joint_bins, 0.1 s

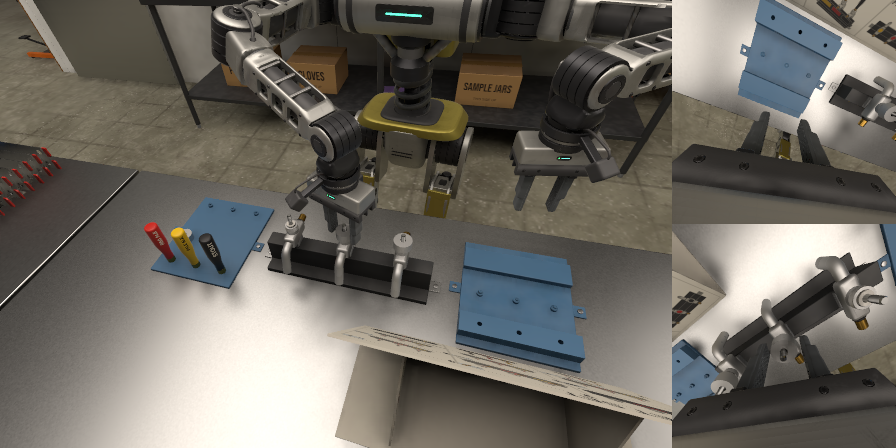R joints 96 6 -107 73 -79 76 -100, 483 13 981, 0 0 -100, -26 -97 0, 43. L joints 103 72 -99 117 -85 91 -119, 378 313 1056, 0 0 -100, 29 -96 0, 40. Torso joints 479. Base. Camera 896 223 1498, -60 -33 -73, -40 91 -8

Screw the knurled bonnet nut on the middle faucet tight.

126 129 131 128 125 130 87 100 128 128 128 128 128 128 128 93 128 128 128 128
